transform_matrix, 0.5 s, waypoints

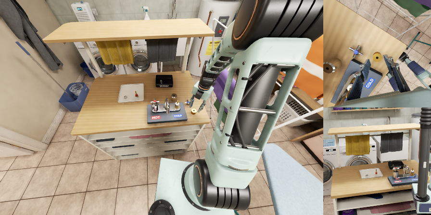R 463 -16 68, 0 0 -100, -51 -86 0, 50. Camera -7 146 645, 60 9 -80, 15 -99 0
matrix: 0.862 -0.507 0.004 0.463 -0.507 -0.862 -0.002 -0.016 0.004 0.000 -1.000 0.068; gripper: 0.050

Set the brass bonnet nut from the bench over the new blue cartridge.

matrix: 0.862 -0.508 0.003 0.463 -0.508 -0.862 -0.007 -0.016 0.006 0.004 -1.000 0.028
